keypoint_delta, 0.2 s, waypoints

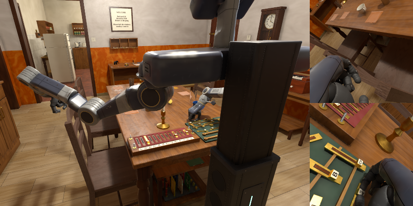R 282 605 1159, 0 100 0, -94 0 -33, 2, tips 18 33 106, 19 56 108, 7 43 71, -10 40 64, -21 39 57. L -487 361 827, 1 100 0, -16 0 -99, 13, tips 17 -27 107, 17 -67 108, 6 -43 74, -10 -40 66, -21 -39 60. Base. Camera 1375, -1 36 93, 100 1 0

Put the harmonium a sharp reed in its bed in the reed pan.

R500498500495499498503499501t500507496i502492496m500500498r500500497l501501498 L500500500499500496500500505t500500500i499500500m500500500l500500500 B500500500
